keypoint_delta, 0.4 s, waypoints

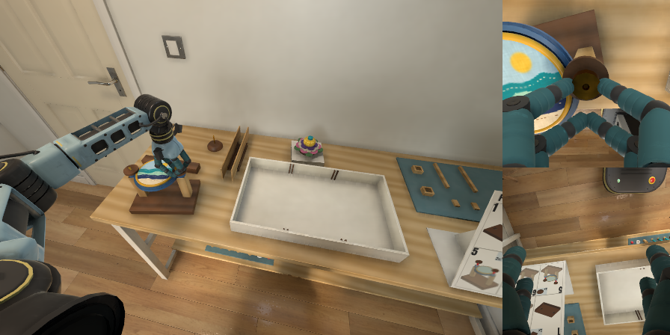R 426 310 35, 0 100 0, -94 0 34, 112, tips 19 -66 131, 19 66 131, -19 66 131, -19 -66 131. L -248 503 474, 0 100 0, 97 0 -25, 20, tips 19 17 130, 19 -18 131, -19 -4 126, -19 6 126. Base. Head 20 46. Camera 681, 0 72 70, 100 0 0

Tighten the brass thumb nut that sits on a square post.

R500500499500500501500500501 L495499501484500498517500505t500476489i501536479m500520487r500479487 B500500500 E500500
